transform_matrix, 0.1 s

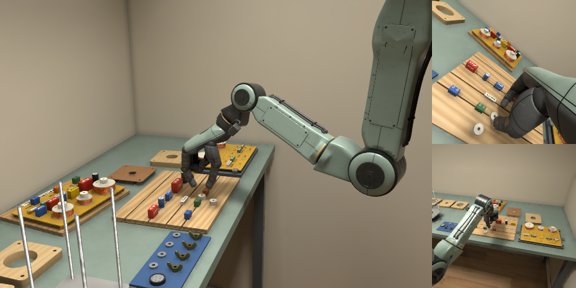R 527 -33 64, 0 0 -100, 99 13 0, 12, tips 20 34 149, 21 78 150, 8 53 90, -13 49 80. Camera 57 906 503, 39 -87 -30, -91 -41 -1
matrix: -0.128 0.992 -0.004 0.527 0.992 0.128 0.001 -0.033 0.002 -0.004 -1.000 0.064; gripper: 0.012; thumb: 0.020 0.034 0.149; index: 0.021 0.078 0.150; middle: 0.008 0.053 0.090; ring: -0.013 0.049 0.080

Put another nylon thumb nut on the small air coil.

matrix: -0.128 0.992 -0.004 0.527 0.992 0.128 0.001 -0.033 0.002 -0.004 -1.000 0.048; gripper: 0.014; thumb: 0.020 0.033 0.148; index: 0.020 0.079 0.150; middle: 0.008 0.053 0.089; ring: -0.013 0.049 0.079
